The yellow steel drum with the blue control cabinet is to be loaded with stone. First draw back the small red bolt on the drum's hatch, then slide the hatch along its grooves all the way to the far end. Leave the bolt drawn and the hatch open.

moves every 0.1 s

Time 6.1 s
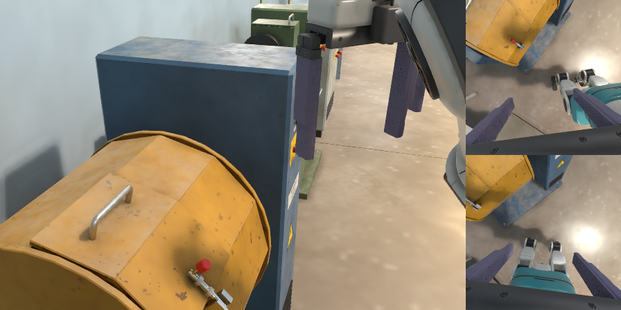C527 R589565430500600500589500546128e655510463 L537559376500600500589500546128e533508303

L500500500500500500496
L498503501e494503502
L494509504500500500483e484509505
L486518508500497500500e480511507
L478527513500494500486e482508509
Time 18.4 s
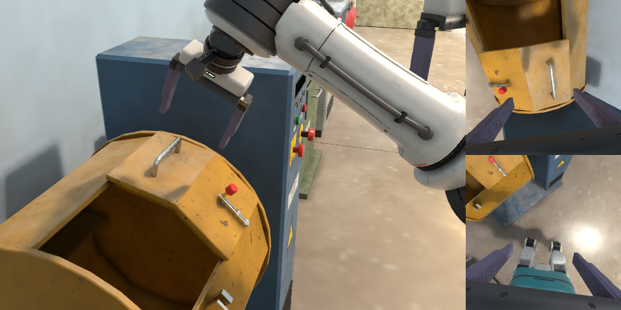C527 R589565430500600500589500546128e655510463 L480589462468586539414456527128e507515363

L506498497
L501500499500500500500
hold
hold
hold
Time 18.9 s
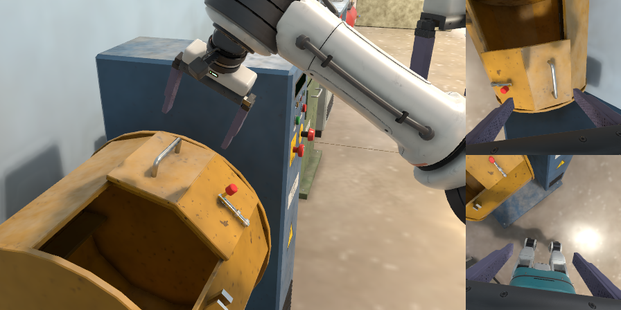C527 R589565430500600500589500546128e655510463 L481589462468586539414456527128e507514363

hold
hold
hold
hold
hold
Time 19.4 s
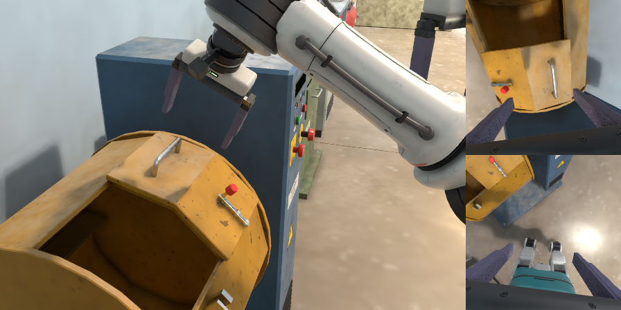C527 R589565430500600500589500546128e655510463 L481589462468586539414456527128e507514363

done
